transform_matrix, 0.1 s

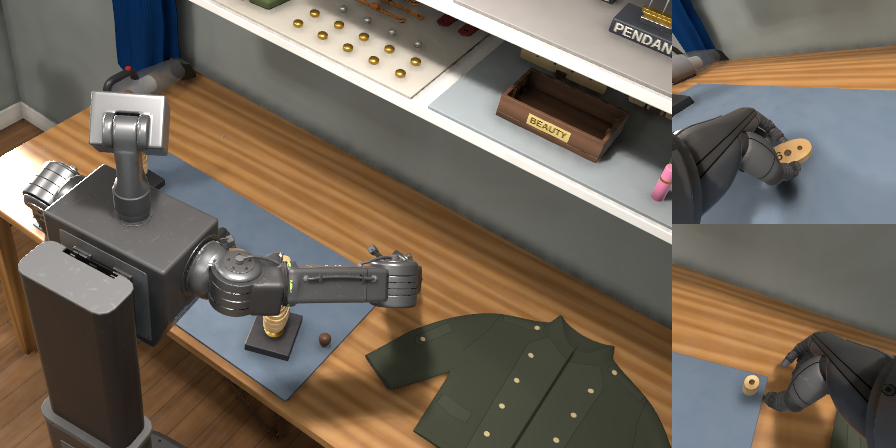R 604 -345 89, 13 35 -93, 94 -34 0, 25, tips 13 14 104, 13 65 105, 6 37 62, -9 34 56, -18 33 50. L 498 66 19, 28 -42 -87, -83 -55 0, 14, tips 14 -21 104, 13 -60 105, 5 -37 55, -8 -34 50, -17 -33 44. Base. Camera -753 -721 1596, 67 27 -70, 47 -87 11
right matrix: 0.319 0.939 0.128 0.604 0.872 -0.343 0.350 -0.345 0.373 0.000 -0.928 0.089; gripper: 0.025; thumb: 0.013 0.014 0.104; index: 0.013 0.065 0.105; middle: 0.006 0.037 0.062; ring: -0.009 0.034 0.056; little: -0.018 0.033 0.050
left matrix: 0.480 -0.832 0.277 0.498 -0.720 -0.555 -0.417 0.066 0.501 0.000 -0.866 0.019; gripper: 0.014; thumb: 0.014 -0.021 0.104; index: 0.013 -0.060 0.105; middle: 0.005 -0.037 0.055; ring: -0.008 -0.034 0.050; little: -0.017 -0.033 0.044
base: 0.000 0.000 0.000

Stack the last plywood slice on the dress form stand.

right matrix: 0.319 0.939 0.128 0.604 0.872 -0.343 0.350 -0.346 0.373 0.000 -0.928 0.089; middle: 0.006 0.037 0.061; little: -0.017 0.033 0.049
left matrix: 0.481 -0.832 0.276 0.498 -0.720 -0.554 -0.418 0.066 0.500 0.002 -0.866 0.025; gripper: 0.001; thumb: 0.015 -0.040 0.099; index: 0.015 -0.040 0.099; middle: 0.005 -0.037 0.053; ring: -0.008 -0.034 0.049; little: -0.017 -0.034 0.043
